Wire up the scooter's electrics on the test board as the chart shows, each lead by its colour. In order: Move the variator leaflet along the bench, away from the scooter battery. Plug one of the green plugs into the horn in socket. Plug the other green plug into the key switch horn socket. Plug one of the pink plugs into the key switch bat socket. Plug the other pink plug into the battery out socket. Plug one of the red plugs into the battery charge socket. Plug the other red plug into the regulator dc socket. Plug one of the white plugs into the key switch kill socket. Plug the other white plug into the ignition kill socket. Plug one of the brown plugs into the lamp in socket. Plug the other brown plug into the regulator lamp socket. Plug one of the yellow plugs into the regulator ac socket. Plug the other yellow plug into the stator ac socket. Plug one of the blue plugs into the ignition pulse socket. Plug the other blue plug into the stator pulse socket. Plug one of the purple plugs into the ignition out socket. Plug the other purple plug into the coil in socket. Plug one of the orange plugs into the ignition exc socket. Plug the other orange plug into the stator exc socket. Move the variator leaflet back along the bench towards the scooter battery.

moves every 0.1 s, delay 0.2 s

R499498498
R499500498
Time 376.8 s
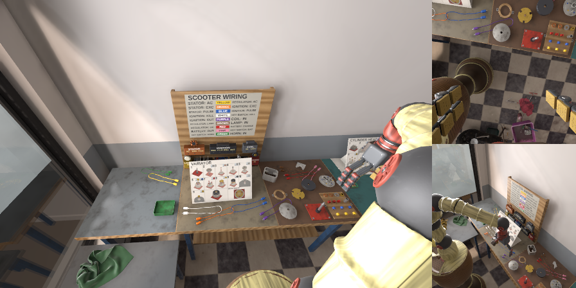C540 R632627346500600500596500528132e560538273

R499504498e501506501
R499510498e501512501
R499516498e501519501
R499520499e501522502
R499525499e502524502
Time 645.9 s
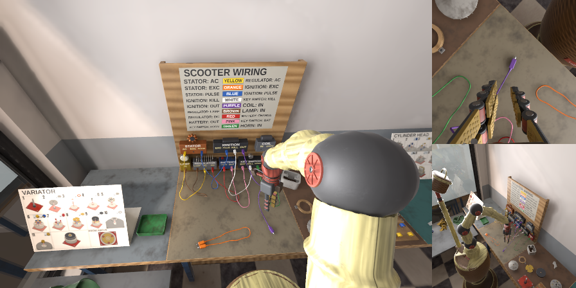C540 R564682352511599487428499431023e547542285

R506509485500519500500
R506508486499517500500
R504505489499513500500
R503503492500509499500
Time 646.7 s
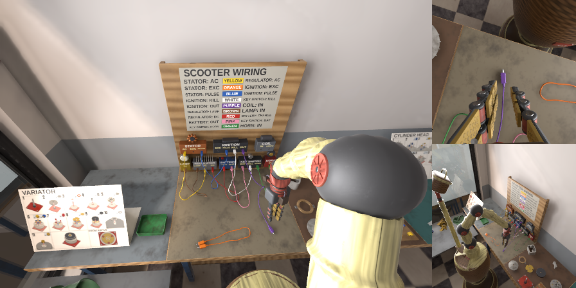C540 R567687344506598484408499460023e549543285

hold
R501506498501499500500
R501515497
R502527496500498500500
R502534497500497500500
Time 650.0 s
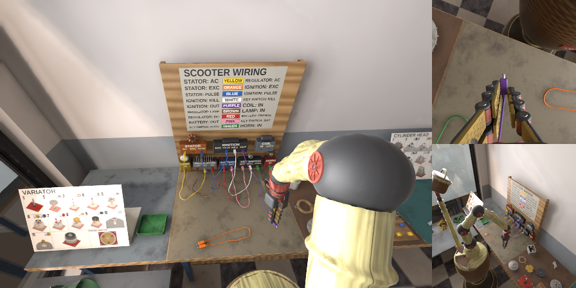C540 R568689345508599485413500450011e549544286

R500489515500479500500
R500489515500479500500
R500489515500479500500
R500489516500479500500
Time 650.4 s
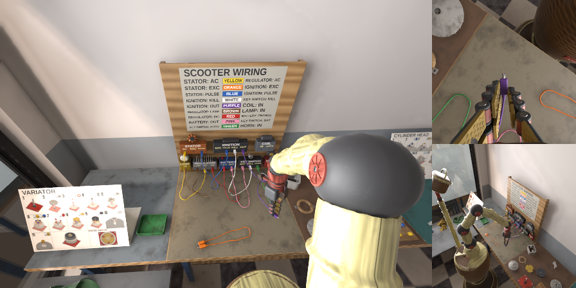C540 R568684350512598487430499429011e548543285

R501489515500479500500
R500489515500479500500
R500488515501479500500
R500489515501479500500
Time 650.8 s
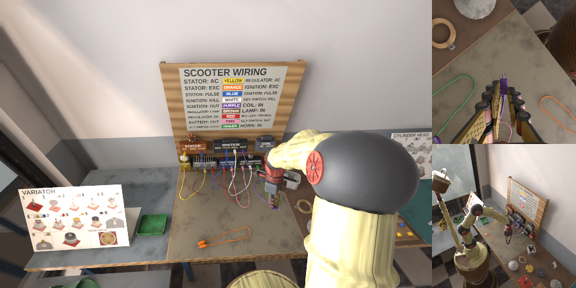C540 R568679357516598491456499410011e548542286

R500489515500480500500
R500489515500480500500
R500489516500479500500
R500489516501479500500
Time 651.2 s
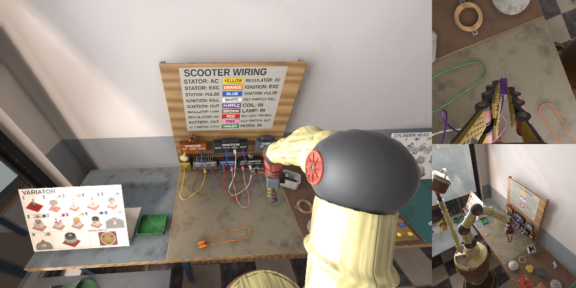C540 R568676363517598495480499402011e547542286

R500489515500479500500
R500489515500479500500
R500489515500479500500
R500489515501479500500
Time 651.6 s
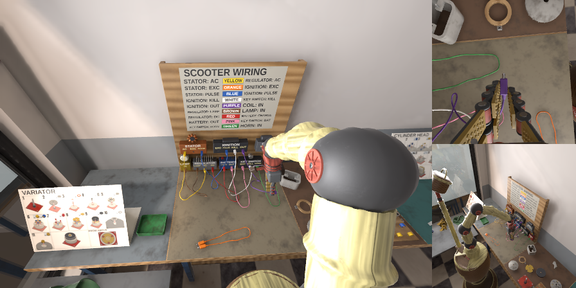C540 R568672370518598501513499401011e547541286

R500489515501479500500
R500489515500479500500
R500488515500480500500
R500489515500480500500
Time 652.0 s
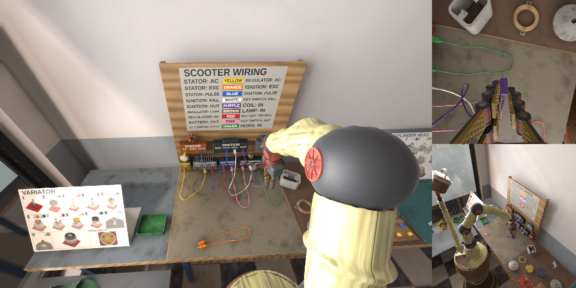C540 R568668376517598506538499407011e547541286

R500488515501479500500
R499489515501479500500
R499488515501479500500
R500489515500479500500
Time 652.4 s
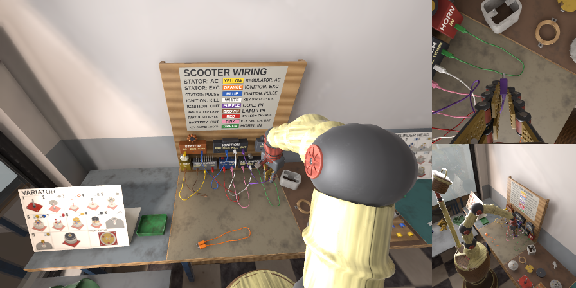C540 R568664382515598511562499422011e547541287

R500489515500479500500
R500489515500479500500
R499488515501479500500
R499489515501479500500
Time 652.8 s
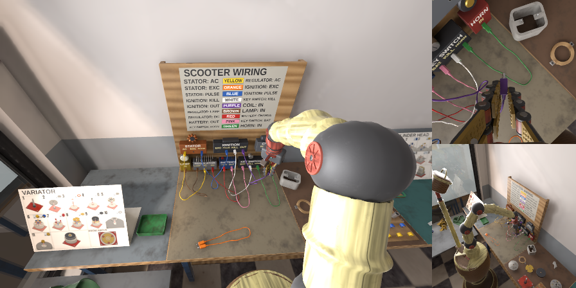C540 R567660389511598514582499443011e548541289

R499489515501479500500
R500489515500479500500
R500489515500480500500
R500489515500480500500
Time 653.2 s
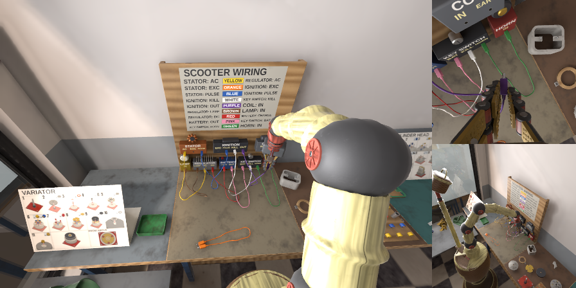C540 R567656396506598518596499473011e549541291

R499491516501481500500
R499493517501483500500
R498499520501488500500
R498503522501492500500
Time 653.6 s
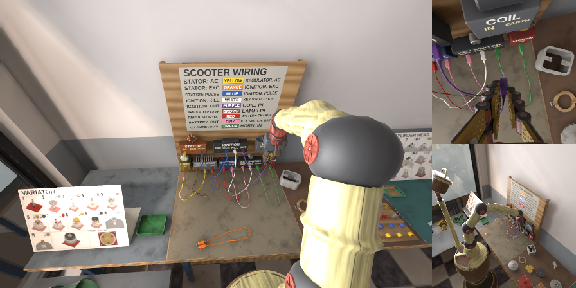C540 R567653402502598518600499496011e550542296

R498508522500496500500
R499508520
R499506514
R499502508
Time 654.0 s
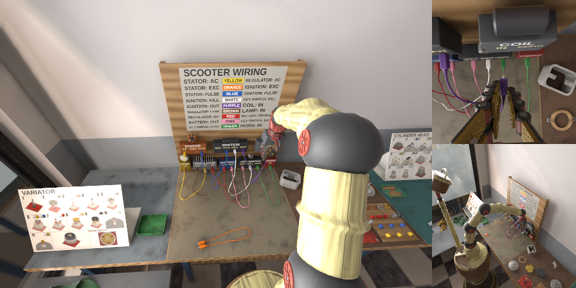C540 R566655411500598518600499506011e552546304

R499499503
hold
hold
hold
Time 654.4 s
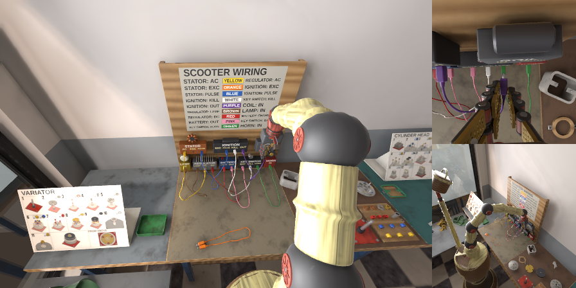C541 R566657415500598519600499506011e552547306

hold
hold
R498498498
hold
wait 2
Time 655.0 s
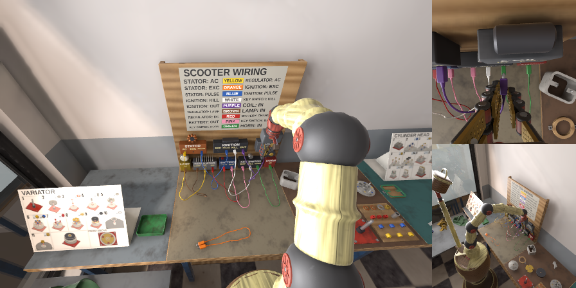C541 R566657415500598519600499506011e552547306

R500498503500499500500
R500498507500498500500
R500499509
R500499510
R499498510501499500500
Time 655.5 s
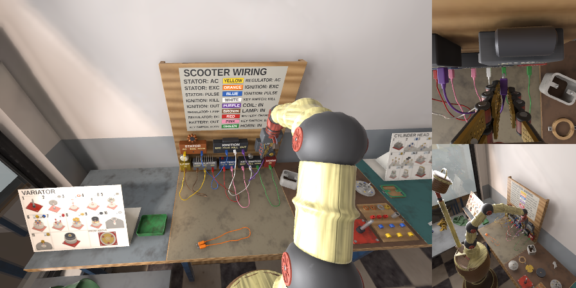C540 R566657417499598518600499507011e552549309

R499498510
R500499512502500500500
R499499517503501500500
R499500520504500500500
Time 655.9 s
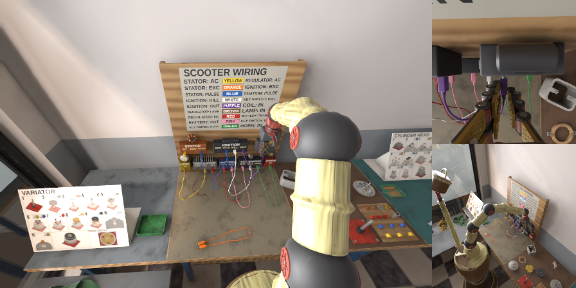C540 R566657421499598518600499509011e552550313

R499500523505500500500
R499500522
R499500517
R500500508504500500500
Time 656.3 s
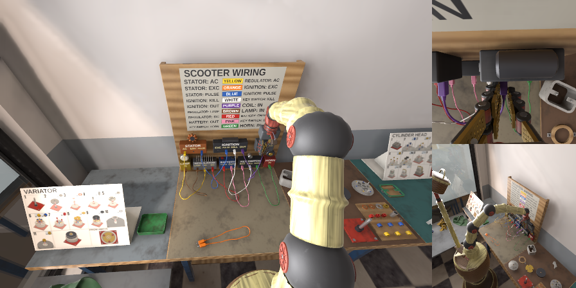C540 R565657425499598518600500508011e552552319

R500499499502500500500
R500499497
hold
hold
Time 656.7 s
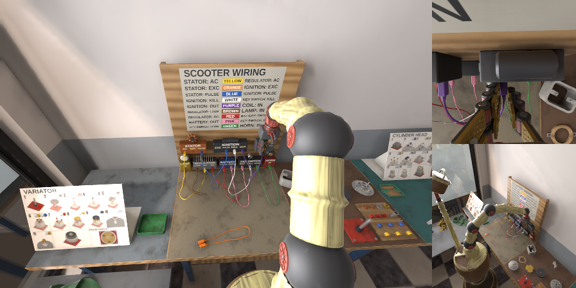C540 R565657422499598518600499508011e552551313

R500499498501500500512
hold
hold
hold
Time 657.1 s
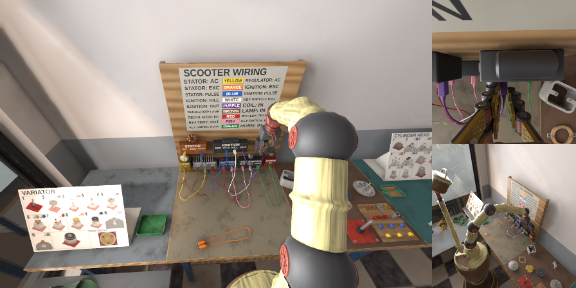C540 R566657421499598518600499509011e552550312

hold
hold
hold
hold
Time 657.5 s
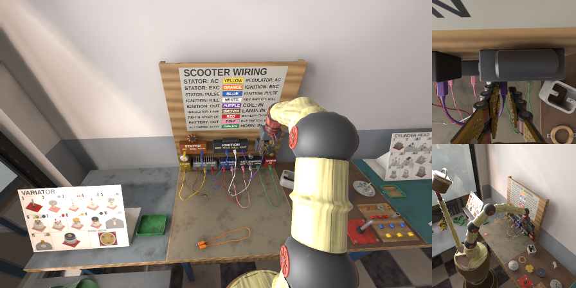C541 R566657421499598519600499509022e552550311

R499497498
R499495497
R499492494
R500486488
